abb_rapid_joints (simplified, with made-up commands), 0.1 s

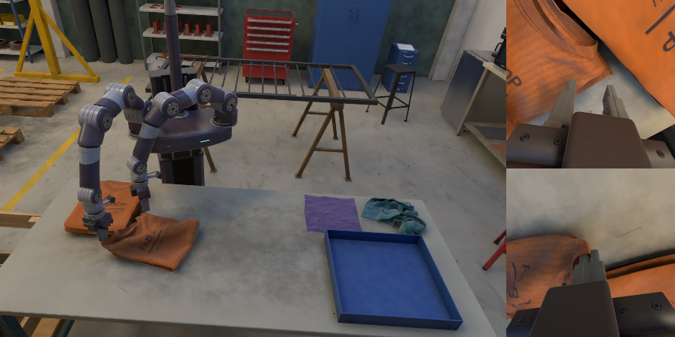R joints 35 45 38 76 0 20 -4, 391 -418 915, 0 0 -100, -51 -86 0, 2. L joints -67 60 23 67 0 31 -15, 245 -241 910, 0 1 -100, -99 -13 0, 40. Torso joints 860. Base. Camera 1458 -247 1952, -75 32 -58, 36 93 5
T_ROB_R: MoveAbsJ [34.6,44.6,38.4,76.5,0.3,20.5,-3.9], v10, fine, tool0;
T_ROB_R: g_MoveTo 2.3;
T_ROB_L: MoveAbsJ [-66.8,59.7,22.7,67.1,-0.1,30.7,-15.5], v10, fine, tool0;
T_ROB_L: g_MoveTo 39.8;
Set_torso [860.1];
Set_base [0.0,0.0,0.0];

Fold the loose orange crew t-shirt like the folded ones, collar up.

T_ROB_R: MoveAbsJ [33.9,44.2,38.7,76.8,2.2,20.1,-4.5], v50, fine, tool0;
T_ROB_R: g_MoveTo 5.0;
T_ROB_L: MoveAbsJ [-66.7,59.8,23.1,67.2,0.5,29.8,-25.1], v30, fine, tool0;
T_ROB_L: g_MoveTo 42.8;
Set_base [0.0,-0.1,0.0];
